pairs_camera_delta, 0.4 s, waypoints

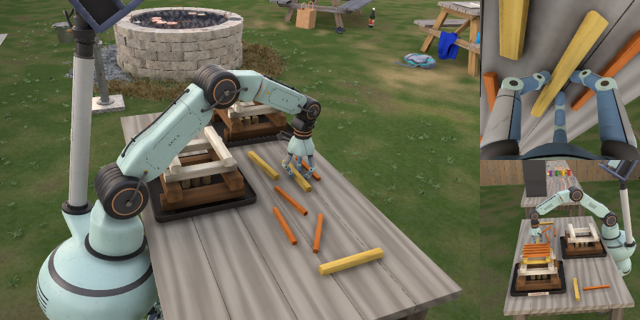R 208 47 1370, -2 86 51, 94 -16 29, 36, tips 0 -26 147, 23 13 147, -23 13 147. Base. Camera 763, 2 -86 -52

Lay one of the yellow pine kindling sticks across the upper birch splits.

position x=+0 y=+3 z=+2 rotation rx=+0.0 ry=+0.0 rz=-0.1 grip=-36 thumb thumb_x=+0 thumb_y=+24 thumb_z=-11 index index_x=-27 index_y=-16 index_z=-16 middle middle_x=+28 middle_y=-16 middle_z=-16 | base forward=+0 left=+0 turn_left=+0.0
